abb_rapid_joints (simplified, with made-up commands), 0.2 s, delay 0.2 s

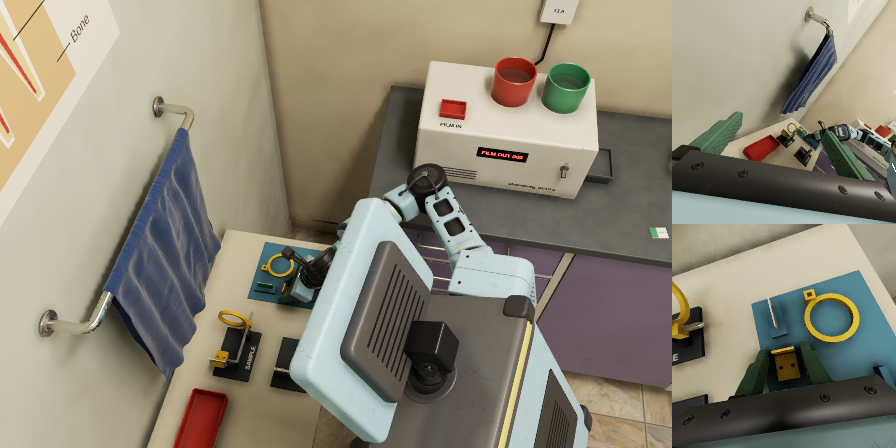R joints 104 59 -93 120 -140 63 68, 544 -253 18, 58 6 -81, 11 -99 0, 44. L joints 33 50 48 113 -61 78 -15, 422 435 338, 65 -76 -7, -71 -64 29, 110. Torso joints 361. Base. Camera 114 406 1426, 23 -52 -82, -93 -37 -2
T_ROB_R: MoveAbsJ [104.1,58.9,-93.3,120.2,-139.5,62.5,68.0], v10, fine, tool0;
T_ROB_R: g_MoveTo 43.7;
T_ROB_L: MoveAbsJ [33.4,50.4,48.1,112.8,-61.2,77.8,-15.3], v10, fine, tool0;
T_ROB_L: g_MoveTo 110.0;
Set_torso [361.2];
Set_base [0.0,0.0,0.0];

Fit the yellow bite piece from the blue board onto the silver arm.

T_ROB_R: MoveAbsJ [104.1,59.0,-93.2,120.1,-139.4,62.4,67.9], v10, fine, tool0;
T_ROB_R: g_MoveTo 4.9;
Set_base [-0.2,0.0,0.0];
